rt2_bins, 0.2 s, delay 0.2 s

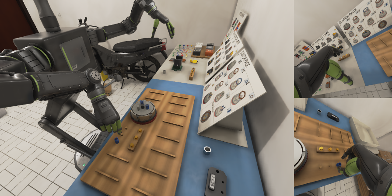R 389 -255 86, 1 0 -100, 75 -66 1, 16, tips 15 25 124, 15 69 125, 7 43 74, -10 40 66, -21 39 60. L 495 292 317, 0 0 -100, -100 0 0, 96, tips 15 12 123, 21 -106 124, 4 -106 125, -13 -107 122, -28 -104 102. Base. Camera 624 -566 505, -23 77 -60, 97 24 -7

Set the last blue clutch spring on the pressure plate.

0 127 126 125 129 128 126 213 128 128 128 128 128 128 128 128 128 128 128 128 128 128 128 128 128 128 128 128 128 0 128 128 128 128 128 128 128 128 128 128 128 128 128 128 128 128 128 128
